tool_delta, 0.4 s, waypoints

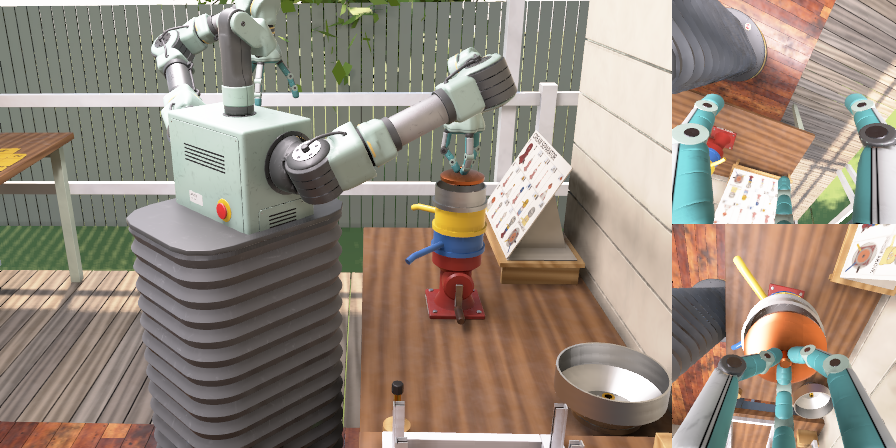R 299 485 1615, 0 100 -1, 93 0 -36, 9, tips 0 -11 146, 12 7 146, -11 6 146. L -191 352 1861, 0 100 0, -77 0 64, 142, tips 0 82 147, 70 -40 147, -71 -41 147. Base. Camera 861, 0 36 93, 100 1 0

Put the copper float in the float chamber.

R499500503500500500491t500509495i487494493m514492492 L501500500t500500500i500500500m500500500 B500500500
